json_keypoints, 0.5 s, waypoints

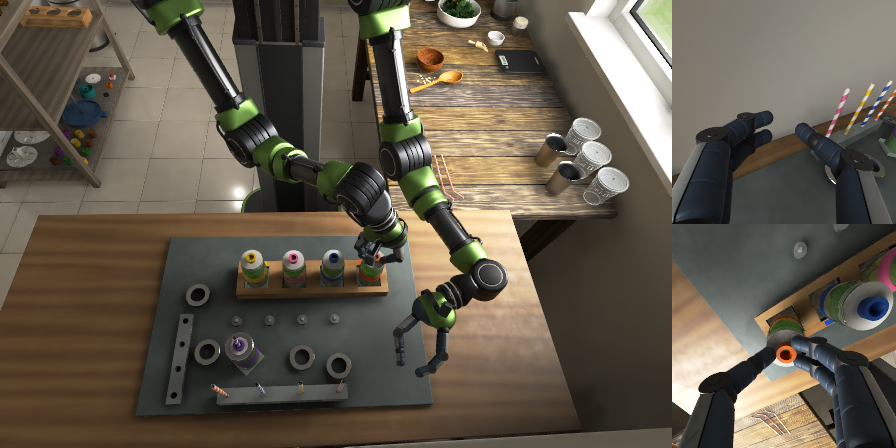R 514 235 1017, 0 0 -100, -42 -91 0, 17, tips 0 -17 145, 12 16 146, -12 17 146. L 753 283 1021, 85 -49 -21, -50 -87 0, 24, tips 0 21 146, 12 -20 147, -12 -20 147. Base. Camera 890 77 1808, -50 7 -86, 4 100 6
{"right": {"points": [514.0, 235.5, 1136.9, 522.1, 251.9, 1016.9, 506.7, 218.8, 1016.9], "thumb": [0.0, -17.0, 145.3], "index": [11.5, 16.2, 146.0], "middle": [-11.5, 17.1, 146.4]}, "left": {"points": [651.0, 341.0, 1046.8, 741.8, 263.7, 1021.3, 763.7, 301.9, 1021.2], "thumb": [0.0, 21.1, 145.7], "index": [11.5, -20.2, 146.8], "middle": [-11.5, -19.9, 146.7]}, "base": [0.0, 0.0, 0.000]}

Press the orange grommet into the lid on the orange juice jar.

{"right": {"points": [514.1, 235.8, 1152.4, 519.0, 247.7, 1032.4, 508.2, 224.4, 1032.4], "thumb": [0.0, -12.6, 145.1], "index": [11.5, 12.9, 146.4], "middle": [-11.5, 13.2, 146.3]}, "left": {"points": [650.8, 341.0, 1047.1, 741.7, 263.7, 1021.5, 763.4, 301.8, 1021.5], "thumb": [0.0, 21.0, 145.8], "index": [11.5, -19.7, 147.2], "middle": [-11.5, -19.8, 146.7]}, "base": [0.2, 0.1, 0.000]}
